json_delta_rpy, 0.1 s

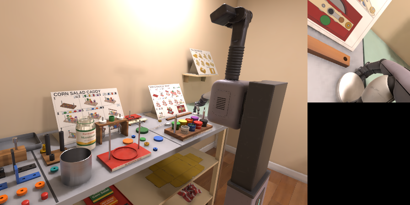R 560 -575 863, 0 0 -100, 86 -50 0, 56, tips 13 2 105, 20 71 106, 5 70 106, -8 33 56. Base. Camera -290 834 1317, 69 -68 -23, -69 -72 6

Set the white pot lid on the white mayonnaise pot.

{"arm": {"grip": 0.72, "index": {"index_x": 0.0, "index_y": -1.4, "index_z": 0.0}}}
